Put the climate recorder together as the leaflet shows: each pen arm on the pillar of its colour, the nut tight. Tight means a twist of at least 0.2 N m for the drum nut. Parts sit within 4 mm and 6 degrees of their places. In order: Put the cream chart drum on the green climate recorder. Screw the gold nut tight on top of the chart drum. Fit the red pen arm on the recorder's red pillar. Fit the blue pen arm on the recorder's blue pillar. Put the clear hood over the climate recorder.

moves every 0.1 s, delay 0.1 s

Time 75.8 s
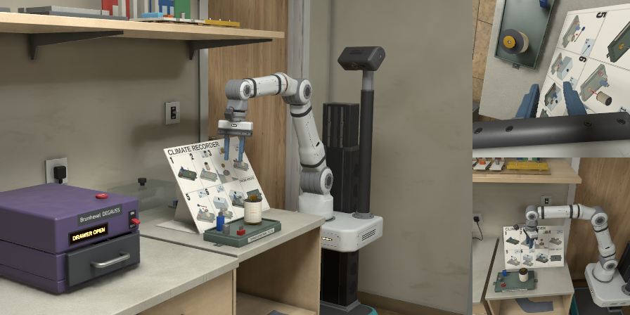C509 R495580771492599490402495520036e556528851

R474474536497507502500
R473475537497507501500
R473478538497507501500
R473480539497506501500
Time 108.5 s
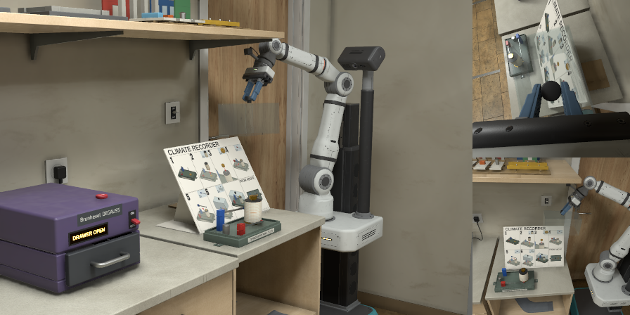C509 R512536820464580452428508569029e602523900

R509520464499500501500
R507521461
R504522456500500500500
R501521453501500501500
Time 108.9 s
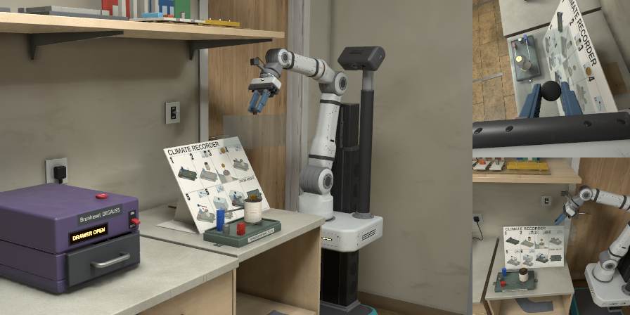C509 R515544806463579452428508569029e597522901

R498520451
R496519450501499501500
R494517450
R493516450502500500500
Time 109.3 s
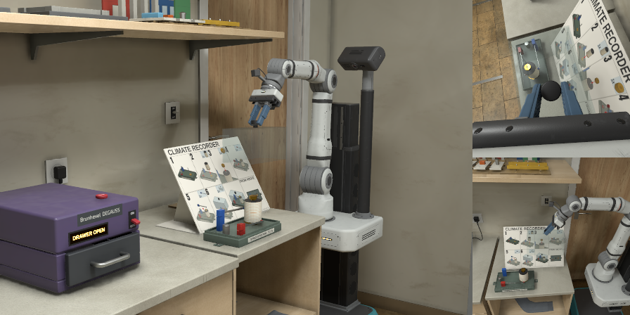C509 R514554782462580453428506569029e583519887

R491514450502500500500
R490514449502500500500
R490514450502500500500
R490513450502500500500
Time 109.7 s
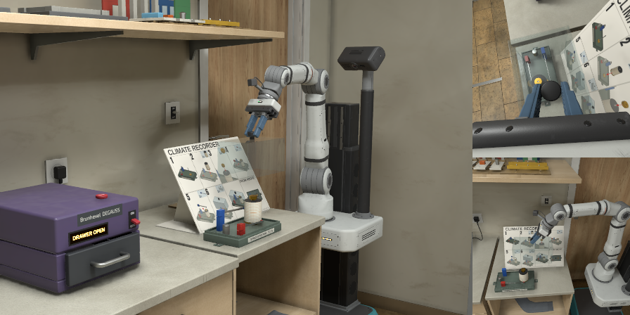C509 R511561760462581456428504569029e572521866

R489513450502500500500
R489513452502500500500
R491516462502499500500
R494522474
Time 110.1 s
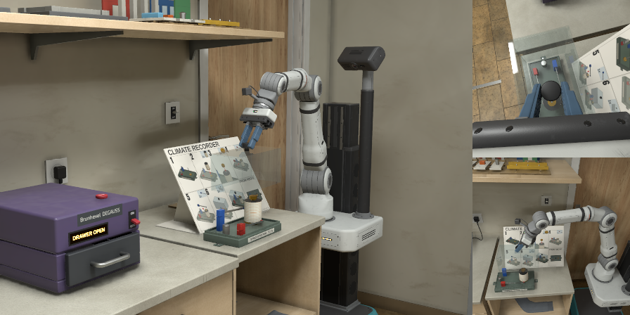C509 R506568738462583459428501569029e564528845

R497533488500500500500
R500542498
R501537502
R501524502
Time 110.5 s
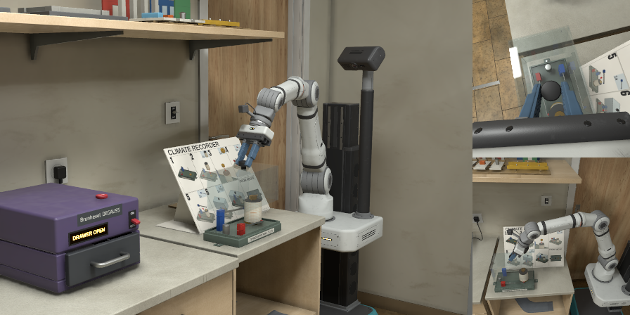C509 R505581733463584460428501569029e563529842

R501511502
hold
R500498501
hold
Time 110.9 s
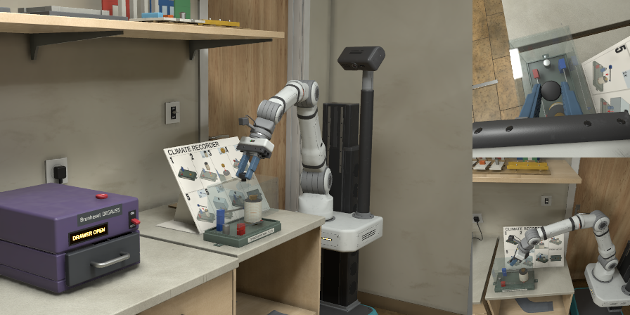C509 R505589733463584460428501569029e563529842

R500500501
R499503502496500500500
R499507503493500499500
R499509503495500499500
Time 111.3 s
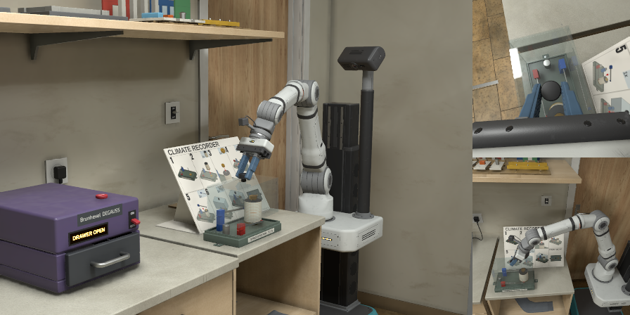C509 R505589733463583458428503569029e563529843

R499509503498500500500
R500508501
R500506502
R500503503
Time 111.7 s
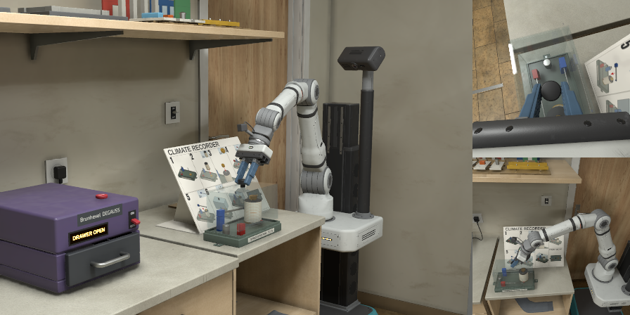C509 R504594734463581454428507569029e563528844

R499500505
R498499506
R498499505
R499501504501500500500
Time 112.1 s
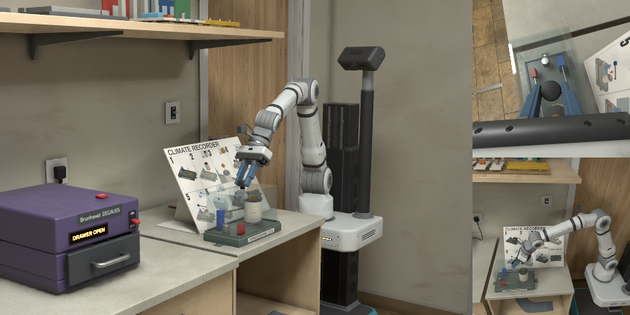C509 R504595735464581453428507569029e563528845

R501503502503500501500
R502504499503500502500
R502505498504500502500
R502504498
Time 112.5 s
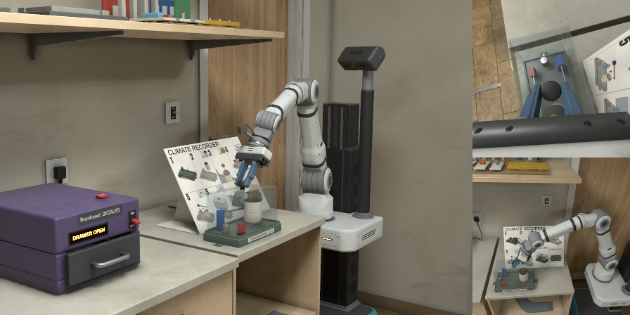C509 R504596735462581455428505569029e563528844

R502504498503500501500
hold
hold
R501501501
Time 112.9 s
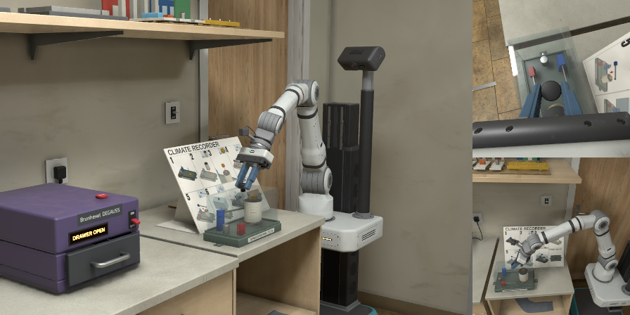C509 R504597734461582458428501569029e563529842

hold
R500499501500500500500
R500498501
hold
hold
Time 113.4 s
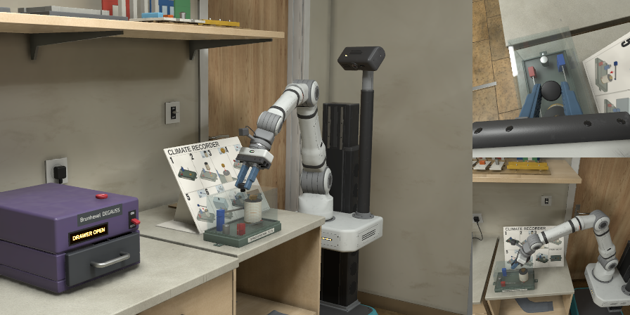C509 R504597734461582458428502569029e563529842

R501500500500500500512
hold
hold
R500499501
R500499501500500500529
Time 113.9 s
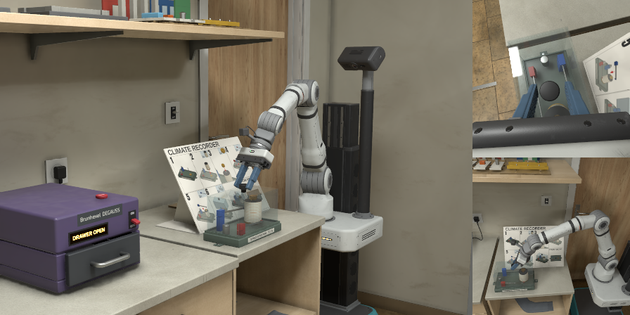C509 R504597734461582458428502569041e563529843

R502495502
R504487504
R507475508
R510464511
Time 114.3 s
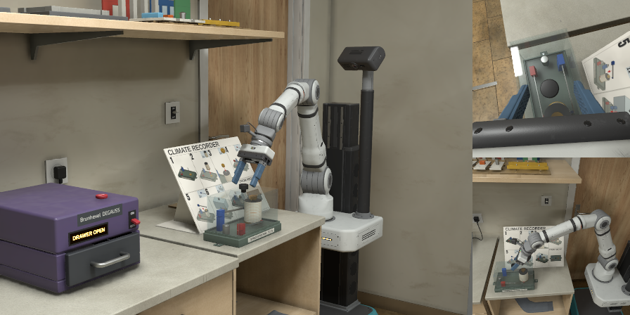C509 R506591736461582458428502569070e565528845

R511459511
R510460511
R508468509
R506478507
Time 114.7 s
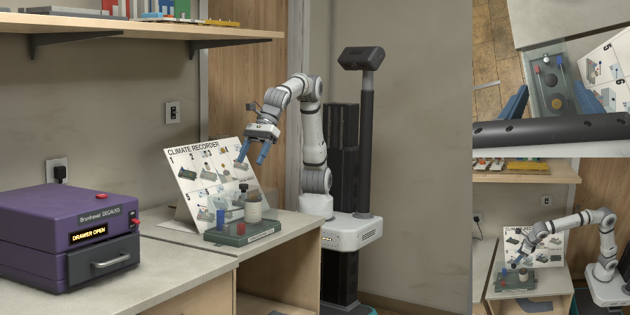C509 R510576741461582457428502569070e567525851

R503489503
hold
hold
hold
